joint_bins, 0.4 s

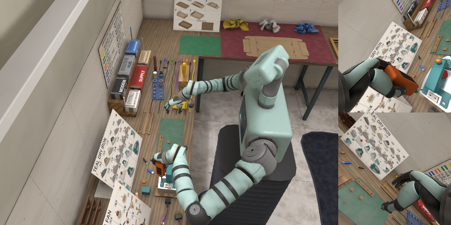R joints 15 41 -19 130 61 -111 77, 403 -230 268, 0 0 -100, 100 2 0, 52, tips 13 7 105, 20 72 105, 5 72 106. L joints 55 55 -66 121 61 -78 82, 431 122 262, -1 1 -100, -93 38 1, 36, tips 14 -14 105, 20 -63 105, 6 -62 105. Torso joints 400. Base. Camera 283 880 1487, 9 -67 -74, -99 -12 -1

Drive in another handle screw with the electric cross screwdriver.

128 128 128 128 128 128 128 164 128 128 128 128 128 128 128 128 128 125 125 126 124 123 130 125 66 128 128 128 128 128 128 128 128 128 128 128 128 128
